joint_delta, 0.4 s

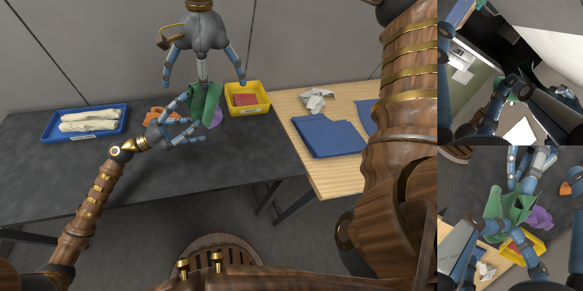R joints 35 111 -74 109 115 -97 87, 561 -49 347, 0 0 -100, 99 -13 0, 1, tips 0 -11 175, 116 0 177, 2 9 173, -116 0 177. L joints 82 34 -99 124 -64 43 23, 552 0 198, 21 -96 18, 98 22 0, 0, tips 0 5 181, 116 0 177, 0 -12 183, -115 0 177. Torso joints 263. Base. Head -10 54. Camera 108 -12 648, 58 -10 -81, -17 -99 0

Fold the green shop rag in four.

R508501491504499510545499t500507496i500500500m497490494r500500500 L534545519520519534530500t500482490i500500500m500527483r500500500 B500500500
